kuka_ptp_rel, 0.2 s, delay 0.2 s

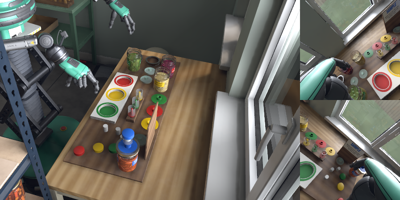R joints 80 61 -79 106 62 -61 39, 540 -224 273, 1 1 -100, 98 18 1, 96, tips 15 -12 123, 23 106 124, 6 106 125, -10 40 66, -21 39 60. L joints 90 69 -86 119 61 -69 56, 487 232 304, 0 0 -100, -100 0 0, 96, tips 15 12 123, 23 -106 124, 6 -106 125, -10 -40 66, -22 -39 59. Torso joints 355. Base. Camera 1056 -939 963, -23 72 -65, 93 36 7

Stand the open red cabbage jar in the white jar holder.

R: PTP_REL {A1 0.02, A2 0.60, A3 0.09, A4 0.87, A5 -0.10, A6 -0.05, A7 0.30}
L: PTP_REL {A1 0.12, A2 0.42, A3 0.10, A4 0.81, A5 -0.10, A6 -0.24, A7 0.32}
SET_base({forward 25.2, left 5.7, turn_left 1.31})
